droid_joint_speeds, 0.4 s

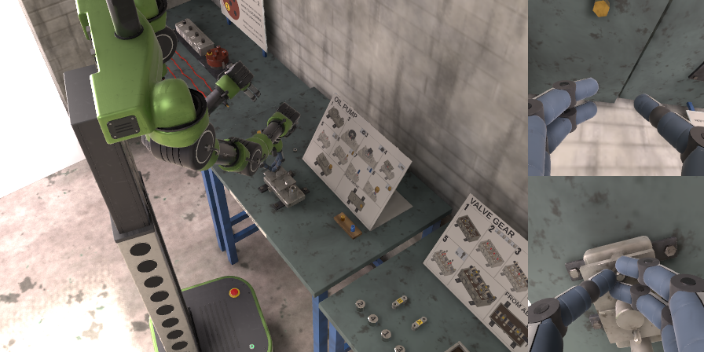R joints -47 34 42 26 -106 42, 394 191 927, 1 0 -100, 100 10 1, 0, tips 0 -8 144, 12 9 146, -12 0 143. L joints 21 -14 125 -47 -87 -83, 399 446 1083, 39 27 -88, -44 89 8, 32, tips 0 25 145, 12 -24 147, -12 -24 147. Torso joints 820. Base. Camera 35 -1225 2517, 15 65 -75, 95 -30 -8

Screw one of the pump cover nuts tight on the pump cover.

[0.05, -0.43, 0.68, 0.38, 0.79, 1.46, 1.00, 0.000, -0.012, 0.006, 0.000, 0.011, 0.006, 0.000, 0.011, 0.005, 0.00, 0.00, 0.00, 0.00, 0.00, 0.00, 0.75, 0.000, 0.000, 0.000, 0.000, 0.000, 0.000, 0.000, 0.000, 0.000, 0.000, 0.000, 0.000, 0.000]
